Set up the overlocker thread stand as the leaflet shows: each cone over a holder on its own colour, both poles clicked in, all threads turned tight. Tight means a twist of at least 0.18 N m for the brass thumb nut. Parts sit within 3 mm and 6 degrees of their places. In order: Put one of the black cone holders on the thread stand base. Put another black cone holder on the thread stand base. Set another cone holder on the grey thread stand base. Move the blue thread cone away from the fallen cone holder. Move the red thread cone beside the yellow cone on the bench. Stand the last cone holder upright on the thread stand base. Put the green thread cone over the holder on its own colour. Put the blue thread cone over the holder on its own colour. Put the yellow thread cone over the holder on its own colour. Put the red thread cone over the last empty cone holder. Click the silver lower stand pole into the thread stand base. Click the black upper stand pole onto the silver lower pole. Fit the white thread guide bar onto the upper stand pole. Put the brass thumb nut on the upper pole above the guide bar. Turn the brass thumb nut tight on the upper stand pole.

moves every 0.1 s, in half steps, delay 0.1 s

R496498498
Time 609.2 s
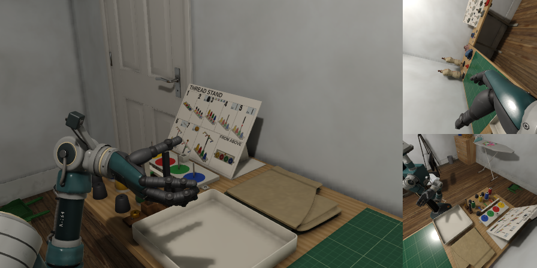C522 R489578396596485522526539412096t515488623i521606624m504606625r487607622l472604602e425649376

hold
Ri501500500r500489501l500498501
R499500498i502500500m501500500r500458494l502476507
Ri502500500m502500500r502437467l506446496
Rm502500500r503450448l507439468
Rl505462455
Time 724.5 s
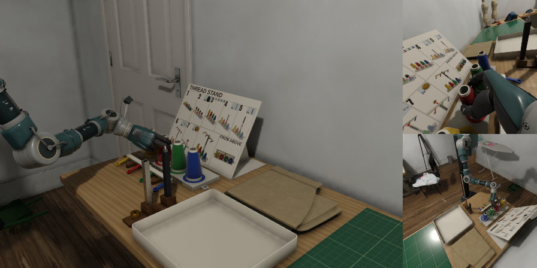C522 R458635561558560555568501427042t515518624i524574625m507576625r490543555l478542551e379604478

Rt500498500m500501500r500498506l501497504
R496496498r500499504l500500504
R496496498r500499506l500500503
Rr500499505
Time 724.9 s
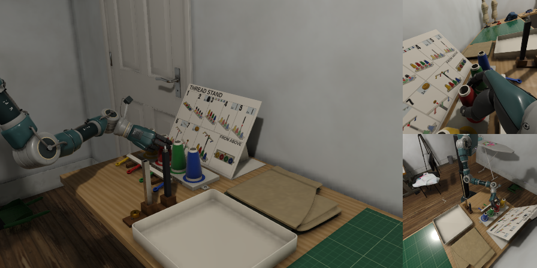C522 R458635560558560555568501427049t515515624i524579625m507579625r490541560l478540555e379604478

Rl500500502
Rr500500502
Rr500500501l500500502
R491494493
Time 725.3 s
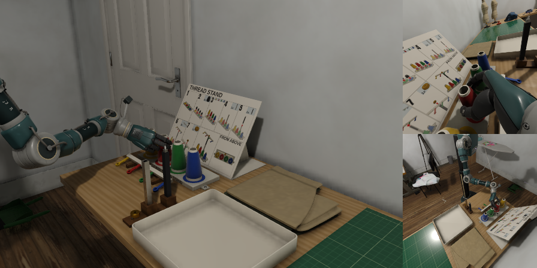C522 R458635560558560555568501427049t515515624i523579625m507579625r490540565l478540557e379604478

R481490483
R466486467l501500501
R450480451e481512444
R439474436499502498500t500505500i500495500m500495500l501499501e474510429
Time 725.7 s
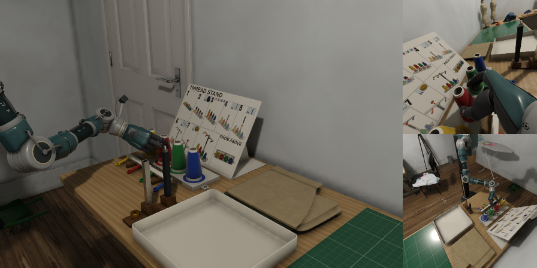C522 R453632556558560555568501427049t515515624i523579625m507579625r490540566l478540559e377606474

R435470425e470508422
R438468418501502497500t500505500i500495500m500495500e467504417
R442468414t500505500i500495500m500495500e467498413
R449468409502502499500t500501500i500499500m500499500e469492412
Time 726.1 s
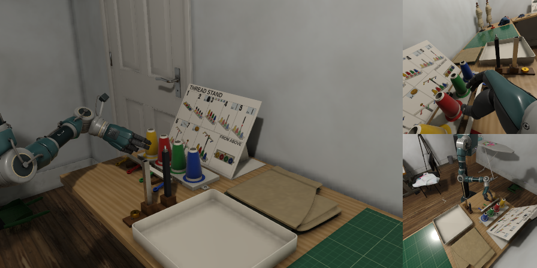C522 R441626539559559555568500426039t515520625i523573625m507573625r490540566l479539560e371607457

R457470407502502499500t501508498i500496499m500496499r500500499l500500499e471484408
R465470402501504497500t500501500i500499500m500499500r500500501l500501500e475474406
R476470400t501508498i500495499m500496499r500500499l500500499e475466403
R488472398t500498501i500500501m500500501r500500501l500500501e479458401
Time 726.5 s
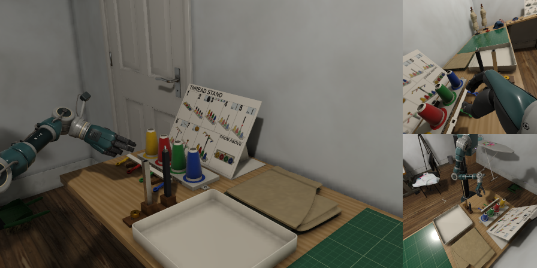C522 R433619519560559554566501425031t515525624i523570625m507570625r490540566l479539559e365604438

R502474397501502497500i500501500e481448402
R516478398e484440407
R526480399e486434413
R531480400499502498500
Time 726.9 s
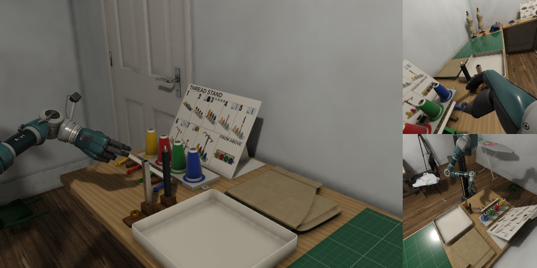C522 R435614497561558554566500425032t515523625i523570625m507570626r490540567l479539560e361593417

R535480402e453452444
R536484407e431474466
R531488414502504499500e430488483
R528492433e454492493
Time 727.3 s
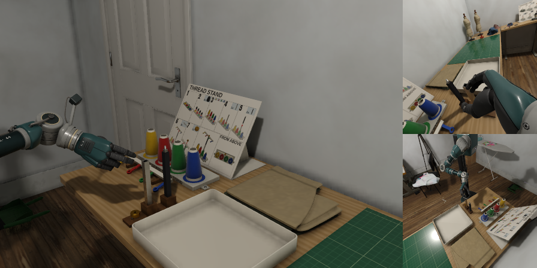C522 R443610477562558553565500424032t515523625i523570625m507570626r490540567l479539560e352583404

R526498457499502498500
R518500480
R508502493
hold
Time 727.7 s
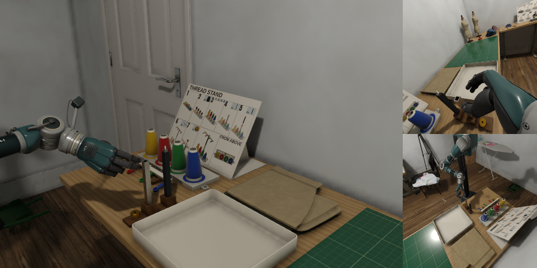C522 R448610468563557553564500424032t515523625i523570625m507570626r490540567l479539560e346581402

hold
hold
hold
hold
R499502505
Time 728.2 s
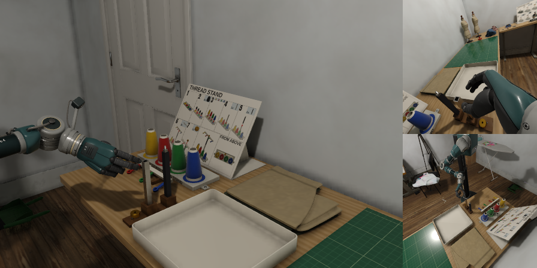C522 R448610468563557553564500423032t515523625i523570625m507570626r490540567l479539560e346581402

R500502507
hold
hold
hold
R505506509
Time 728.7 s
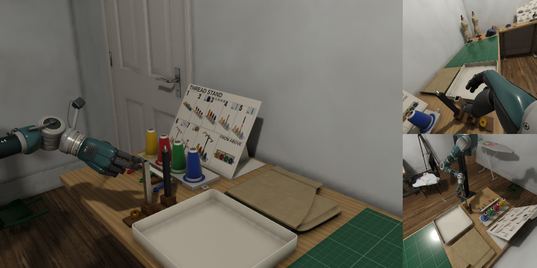C522 R448610469563557553564500423032t515523625i523570625m507570626r490540567l479539560e346582402

R511516514
R519526524
R522530526e529524522
R521528524e528520520
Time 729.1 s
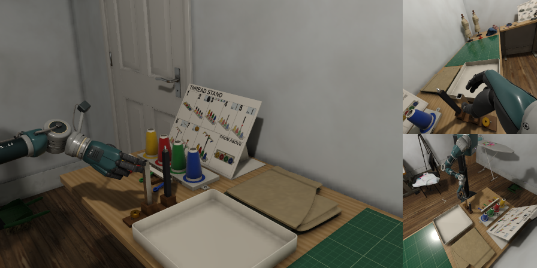C522 R451614472563557553564500423032t515523625i523570625m507570626r490540567l479539560e348585405

R517522520t500504500i500498501m500496500e522516517
R511514514t500506500i500496501m500494500
R506510510i500495500m500494500
R503506505t500505500i500493500m500494500
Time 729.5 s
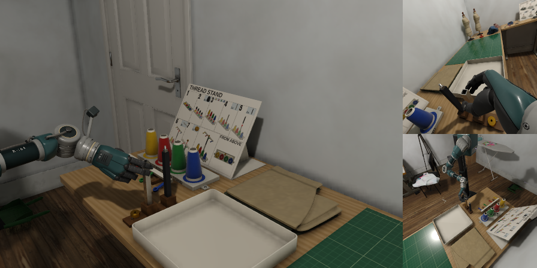C522 R454618476563557553564500423024t515528625i524568626m507566626r490540567l479539560e352588409

Rt500505500i500493500m500494500
Ri500494500m500494500
Rt500505500i500493500m500494500
Rt500500499i500493499m500499499
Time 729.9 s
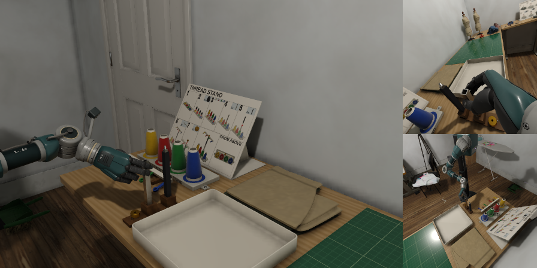C522 R455619476563557553564500423014t515531625i524560626m507560626r490540567l479539560e353589410

Rt500506498i500496499m499496498r500500499
R498496501t501517494i499494497m499492496r500500497l500500498
R498482501t503527491i498491496m499489495l501500497
R498464501t503528489i497488495m499487494r500500497
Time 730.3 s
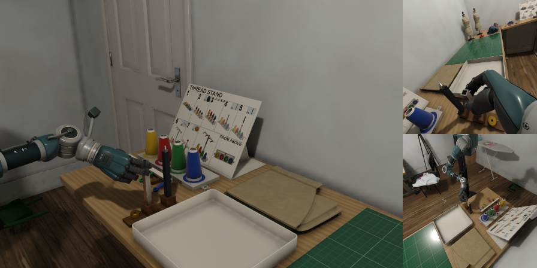C522 R455619476563557553564500423011t515532624i524558626m506558626r490540565l479539559e353589410

R498444501r500500497l501501497e519482484
R499430505t503526490r500500497e527478482
R502426520r500500497l500500498e540486493
R507428535i498487495r500500497l500500498e553498511
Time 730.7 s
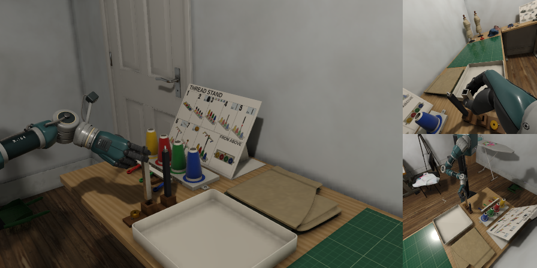C522 R455607476563557553564500423010t515533624i523558626m505558626r490540561l479540555e356586407

R515430561e577510531
R522430580r500501497l500501498e596516552
R524436592e605516568
R525440597e605510580
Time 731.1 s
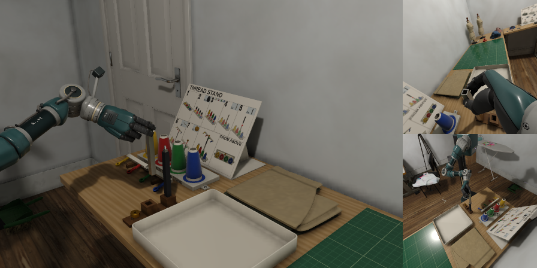C522 R458592490563557553564500423010t515533624i523558626m505558626r491540558l479540553e371587413

R523446598r499501499l500501498e600504587
R524450600498500501500e594498593
R523456602e586492598
R524462604r500502499e573490601
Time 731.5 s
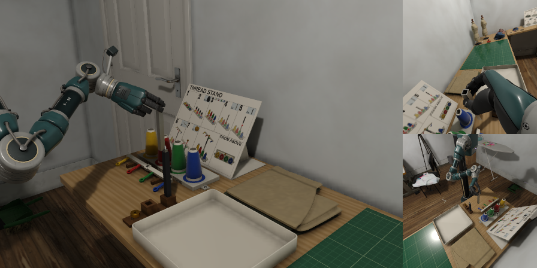C522 R464582511563558552564499423010t515533624i523558626m505558626r490541557l478542551e392589432

R524470604e558490603
R525478606501498502500e543490605
R525488606e530492605
R525498606500498500500e519494603
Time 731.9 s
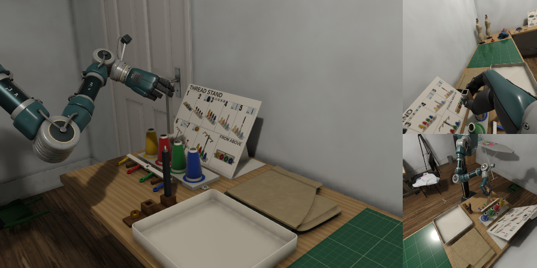C522 R470577534562559551564499423010t515533624i523558626m505558626r490543556l478542551e405587455

R522520601e506498592
R522540592500498500500e494502580
R515568572e484510559
R511586554e478514538
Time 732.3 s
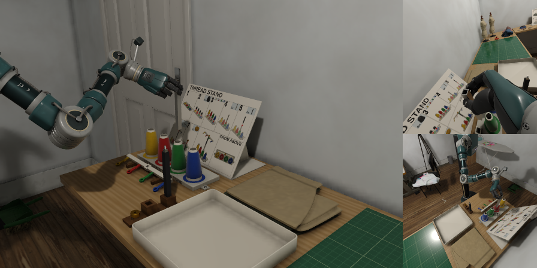C522 R475583554562560551565498424010t515533624i523558626m505558626r490543556l478542551e407586475

R506596534500498500500e477518520
R502592520e478518510
R498574508e484516505
R496548500e489510502
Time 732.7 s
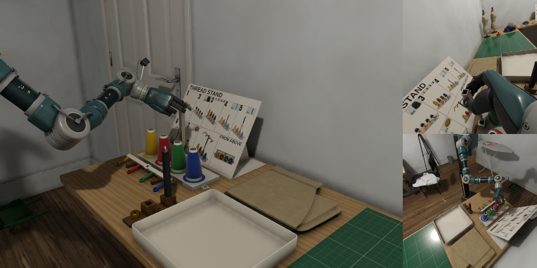C522 R477603561562560551565498424010t515533624i523558626m505558626r490543556l478542551e402589480

R495524499e496504500
hold
hold
hold
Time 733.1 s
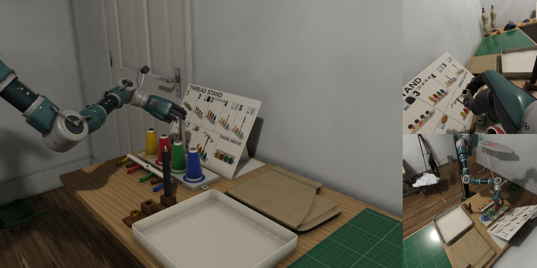C522 R477607561562560551565498424010t515533624i523558626m505558626r490543556l478542551e401591480

hold
hold
R497496495
R497494495
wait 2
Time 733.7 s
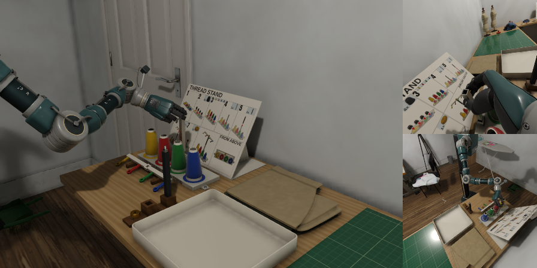C522 R477607561562560551565498424010t515533624i523558626m505558626r490543556l478542551e401591480

R496502500
R495508503
R497528502
R497544499
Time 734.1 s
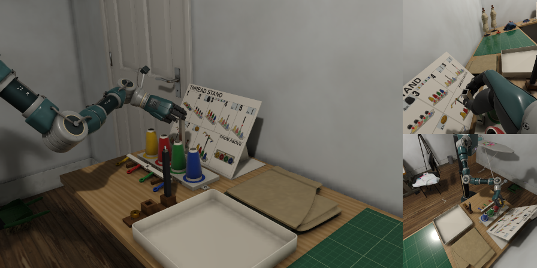C522 R476608561562560551565498424010t515533624i523558626m505558626r490543556l478542551e400591480

R496534498
hold
R496514498
hold
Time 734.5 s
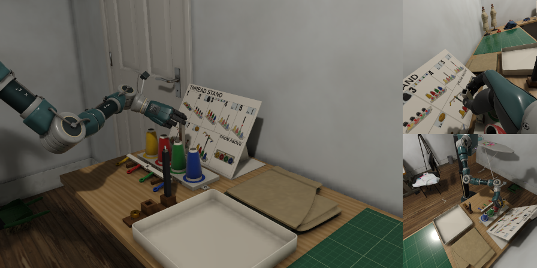C522 R476612561562559552565498424010t516533624i524558626m505558626r490543556l478542551e399592480

R497512499t501526490i497486494m500488494
R496496498
R496480498
R496464498
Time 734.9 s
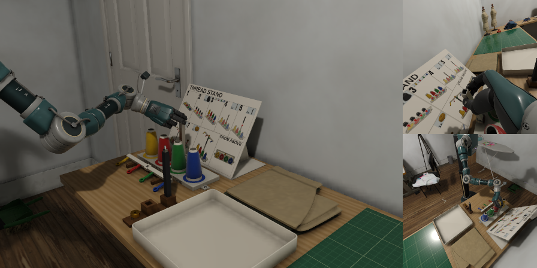C522 R477612561562559552565498424010t515533624i523558625m506558625r490543556l478542551e399592480

R496458498
hold
R497494499
hold
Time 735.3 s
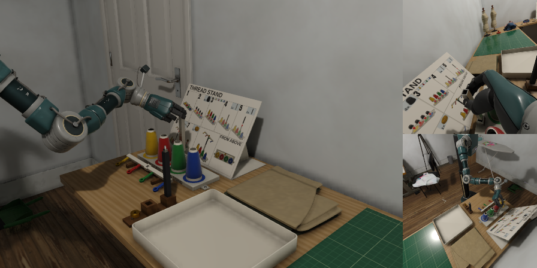C522 R476606561562560551565498424010t515533624i522558625m506558625r490543556l478542551e400591480

hold
hold
hold
R497502499
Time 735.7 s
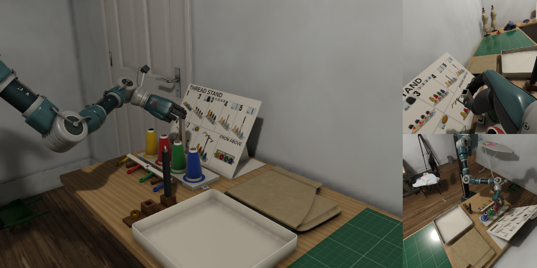C522 R477607561562560551565498424010t515533624i522558625m506558625r490543556l478542551e400591480

R498508501e505496504
R499528503e500500504
R498544501e495504503
R496536498
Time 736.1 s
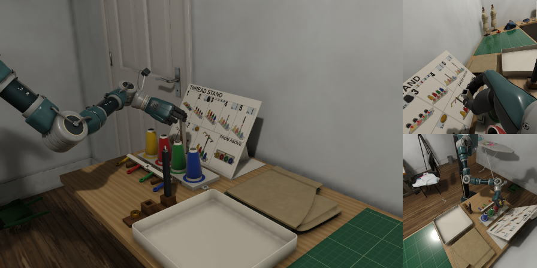C522 R477611562562560551565498424010t515533624i522558625m506558625r490543556l478542551e400591481

hold
hold
hold
R497510499t503531486i498484493m499485493
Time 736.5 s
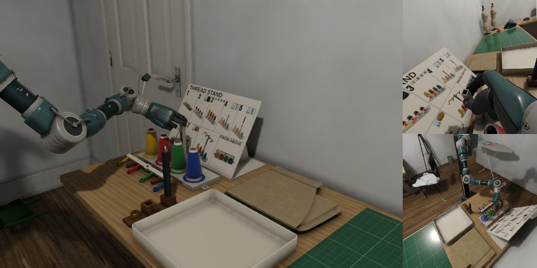C522 R477614561562559551565498424010t514533624i522558625m506558625r490543556l478542551e399592480

R497524499t506545474i497476488m499478487l500500501
R496534500498498501500t508549469i496474486m499475485
R497534499500496500500t508549468i496473486m499474484
R496542498
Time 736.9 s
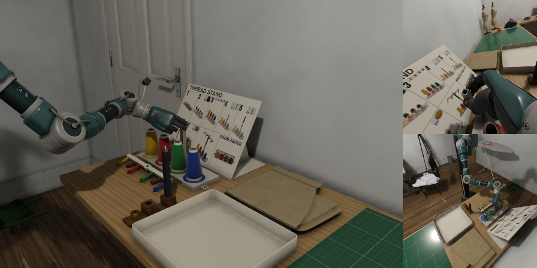C522 R477618562562559552566498425009t515534624i524558625m506558625r490543556l478542551e398592481

R496550498l500500499
R498550504
R499544503
R499528503
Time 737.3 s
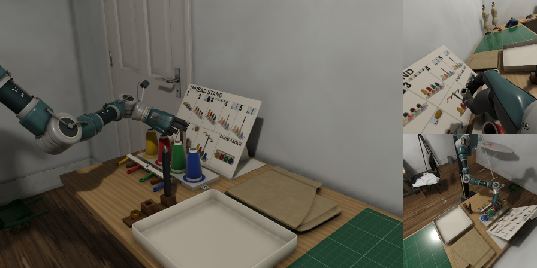C522 R477619561563557554566498425009t518535624i525559625m507558625r490543556l478542551e398593481

R499510503
R499496503497502506500
R498488504498504504500
R497488502t507548468e506492506
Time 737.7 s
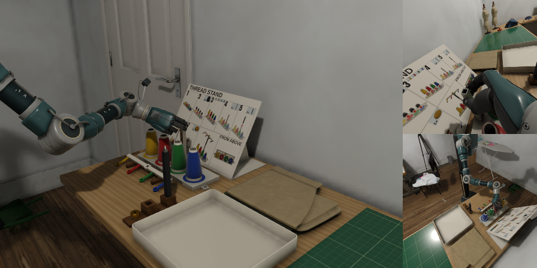C522 R477618561561560552566498425009t516534624i524558625m507558625r490543556l478542550e398593480

R497488502e507492500
hold
hold
R497494502t503528488i497486494m499485493
R497496502t501500500i500499500m500499500
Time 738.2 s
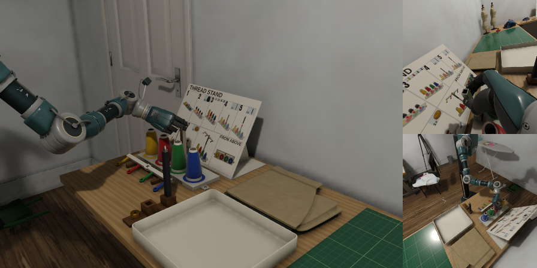C522 R477618561562560551565498424009t515535624i524558625m506559626r490543556l478542550e398592481

R497498502t500499500i500501500m500501500
Rt500499500i500501500m500501500
Rt500499499i500502499m500501499
R496496500i500500499
